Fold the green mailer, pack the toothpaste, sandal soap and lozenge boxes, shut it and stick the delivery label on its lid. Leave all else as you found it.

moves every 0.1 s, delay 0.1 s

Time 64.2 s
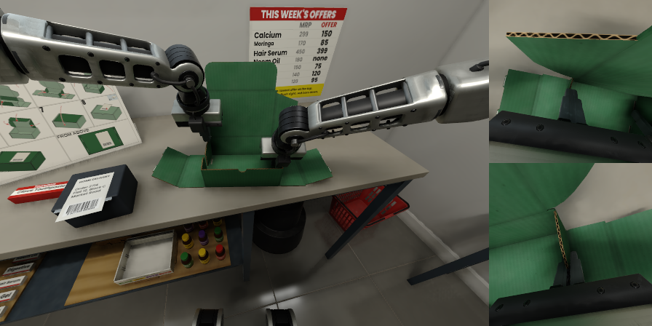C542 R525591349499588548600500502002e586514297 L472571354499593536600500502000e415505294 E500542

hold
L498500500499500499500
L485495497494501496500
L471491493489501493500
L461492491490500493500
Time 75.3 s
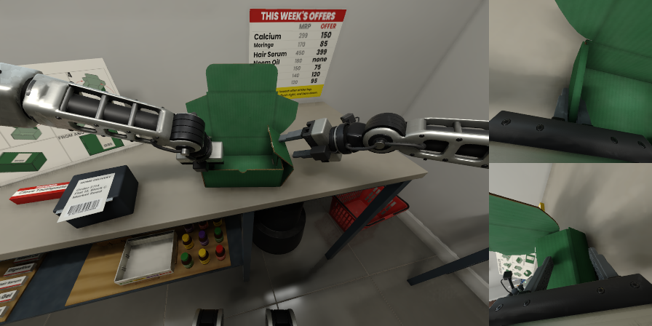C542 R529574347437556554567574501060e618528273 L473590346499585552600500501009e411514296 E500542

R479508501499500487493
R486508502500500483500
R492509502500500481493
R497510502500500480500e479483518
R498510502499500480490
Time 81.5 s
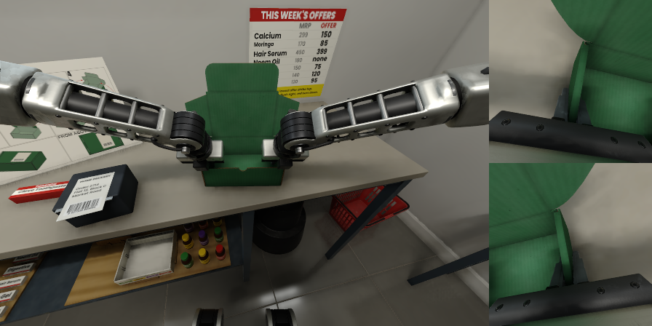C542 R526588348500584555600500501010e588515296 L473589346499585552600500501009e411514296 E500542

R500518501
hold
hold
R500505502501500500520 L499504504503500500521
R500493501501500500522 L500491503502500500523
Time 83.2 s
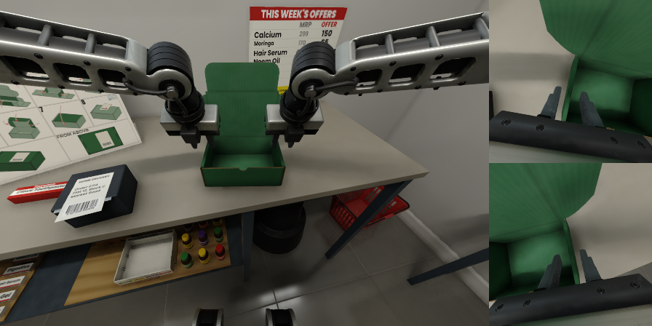C542 R526568341500591543600500501035e591504290 L473568341500591542600500501035e408503290 E500542

R500501499
hold
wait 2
R520497482495500500500e519497486 L472497495497487497507
R540493464489500500500e539498471 L445494490494473495515
R549489454487500500500e545502463 L433492486493467493500
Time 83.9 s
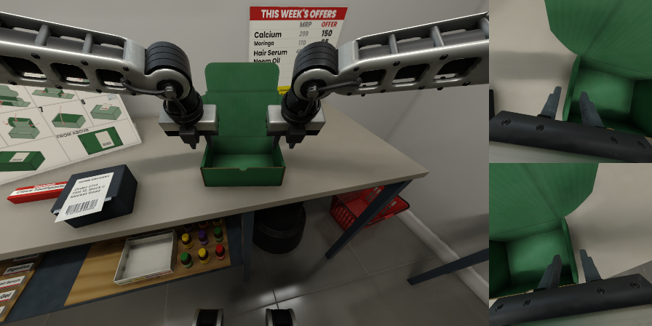C542 R531567336500592538600500501035e599504284 L465567339497592539599498514050e401504284 E500542

R549490454487500500500e543507461 L433493485493467493508e463505466
R549491455487500500500e540511459 L433494486493467494500
R549490454487500499500e536514458 L433494486493467494504
R549490454487500499500e532518457 L433499486494466495500
R545491457487500499500e527520459 L433504485495465497500
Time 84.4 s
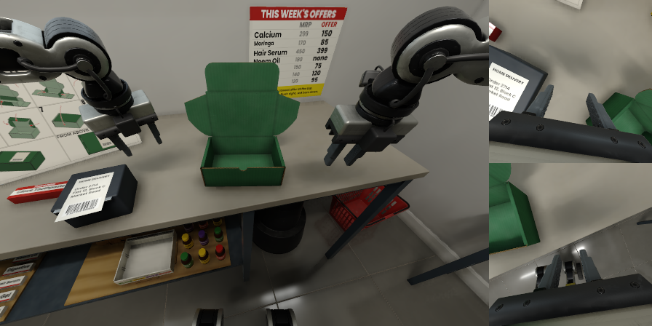C542 R557561312500599517600500501035e620510262 L430563332489597523573492568062e383509267 E500542

R528495472491500500500 L433510486496465500500
R511498489 L433514486496466501500
R501500499 L433518486496466502500
R500500500 L435518486497466502500
L436518486497466502500
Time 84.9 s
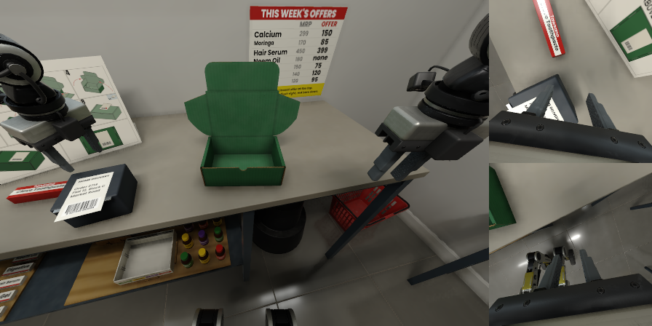C542 R567559303500600507600500501035e624514255 L395570325481598507519497598062e375519255 E500542

L440516487497468502500
L462511491498480502500
L486504497
L499500500500499501500
hold
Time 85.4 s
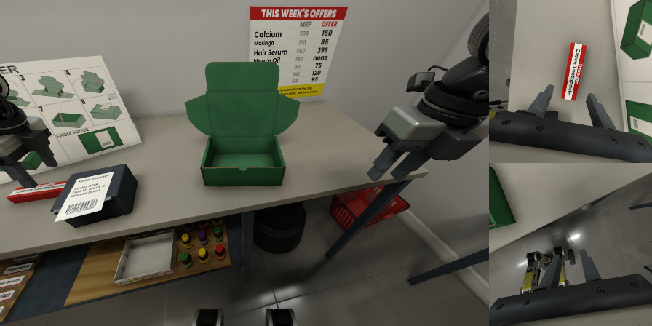C542 R567559303500600507600500501035e624514255 L375575320478597496482500598062e374523252 E500542

hold
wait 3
R500499500 L500499500
hold
hold
hold
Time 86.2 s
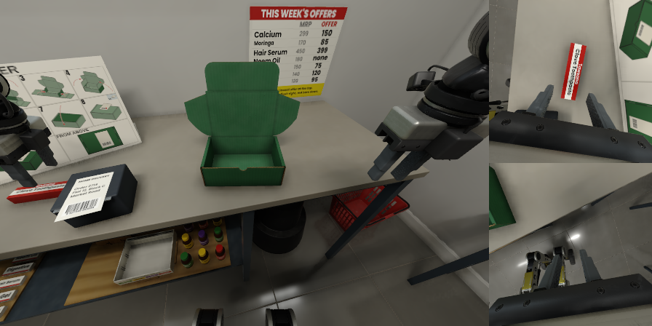C542 R567559303500600507600500501035e624514255 L375575320478597496482500598062e374523252 E500542

L497513500500498500500
L494525500500497500500
L493527499
L495520499500499500500
L496516499
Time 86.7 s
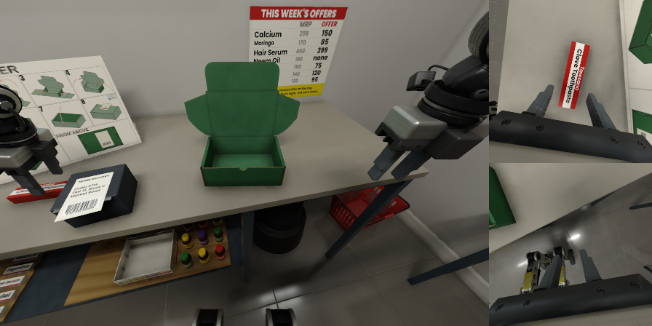C542 R567559303500600507600500501035e624514255 L373584320478597495479500598062e373525252 E500542

L497515500
L497514499
L497512499
L498508499
hold
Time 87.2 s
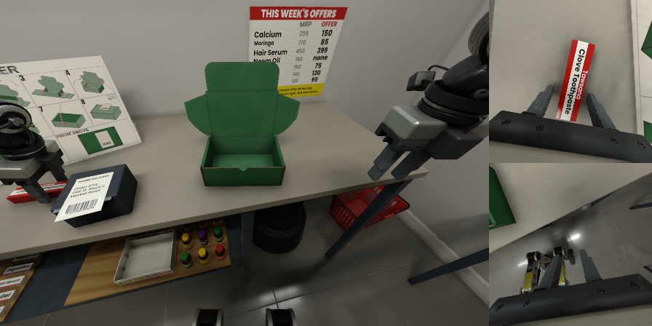C542 R567559303500600507600500501035e624514255 L372591320478597495479500598062e373526252 E500542

hold
L500500500500500500460
L500500500500500500460
L500500500500500500460
L500500500500500500490
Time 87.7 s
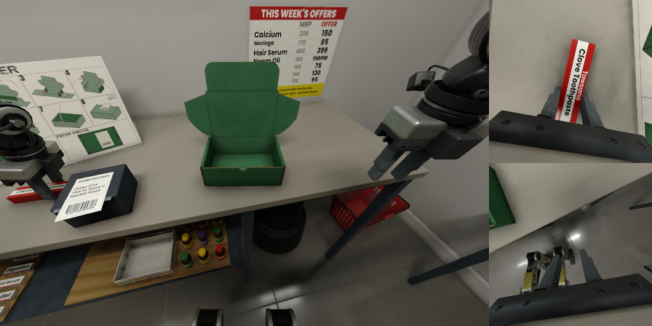C542 R567559303500600507600500501035e624514255 L372591320478597495479500598035e373526252 E500542

L500500500500500500490
L500500500500500500490
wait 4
L503474501
L509450504500497500500
L525452510502484499500
L540471515502470498500
L550483519503463498500
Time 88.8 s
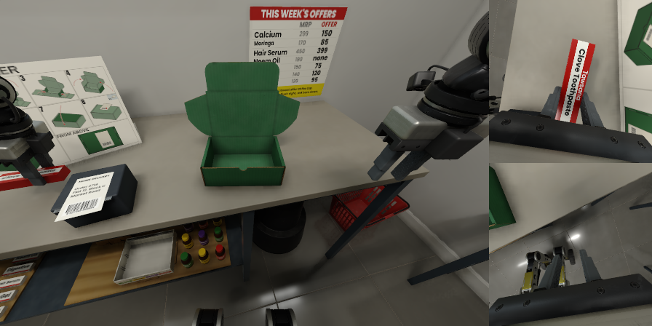C542 R567559303500600507600500501035e624514256 L376577322479598494470499595035e374523254 E500542

L554487521503461498500
L555488522503460498500
L556489522504460498500
L556489522504460498500
L555489522504459497500
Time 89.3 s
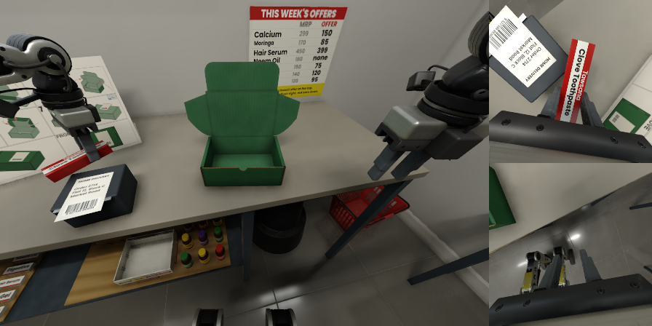C542 R567559303500600507600500501035e624514255 L408568334490599488411497546035e387514275 E500542

L555489521504459497500e526487526
L556490519503460498500
L557493515502460498500
L557497509500460498500
L557500502497460499500
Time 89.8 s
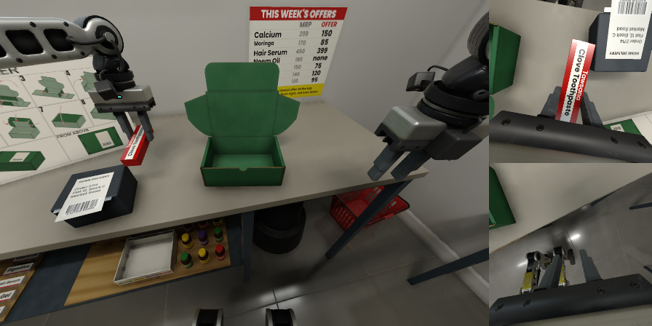C542 R567559303500600507600500501035e624514255 L438564343503600491404500474035e401509287 E500542

L558502496495460499500
L559504493495460498500e525493513
L559505491495460498500e525492511
L560505491494460498500e526494511
L560506491494460498500e528494511
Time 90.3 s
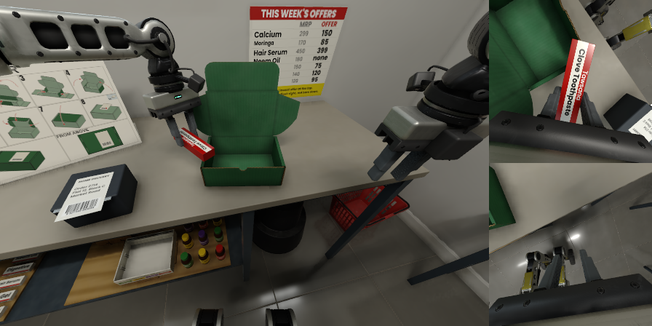C542 R567559303500600507600500501035e624514255 L469566341513598488446497416035e415506295 E500542

L559506491494459498500
L555505492495462498500
L535503495496476499500
hold
L500499501
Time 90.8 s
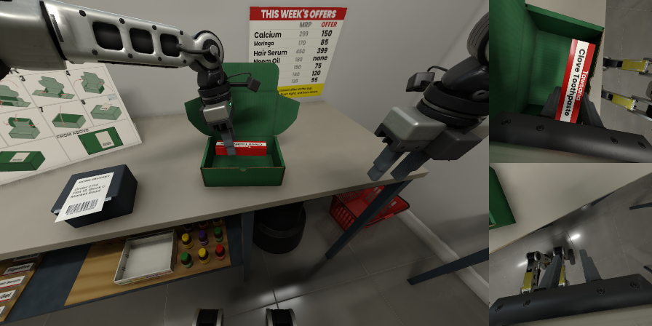C542 R567559303500600507600500501035e623514255 L494568337522597489501489401035e427504298 E500542

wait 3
L499500500
L499500500
L499500500
hold
hold
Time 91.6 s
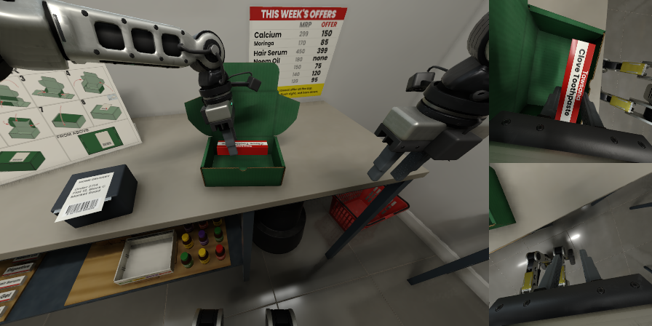C542 R567559303500600507600500501035e624514255 L494568337522597489501489401035e426504298 E500542

hold
L500515500
L500530499501499499500
L500535498
L500529498
L500524498
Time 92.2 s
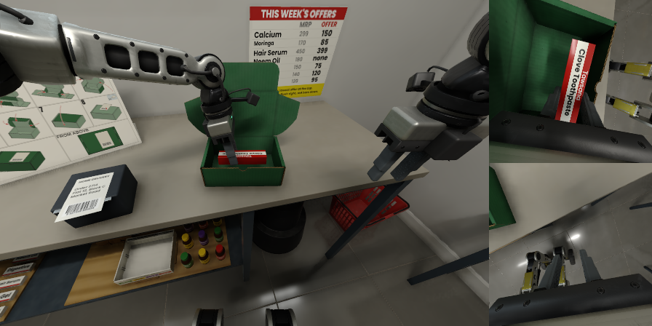C542 R567559303500600507600500501035e624514255 L494580336523597490501490401035e426509300 E500542

L501519497
L500516497
L500514497500500500510
L500509498500500500507
hold
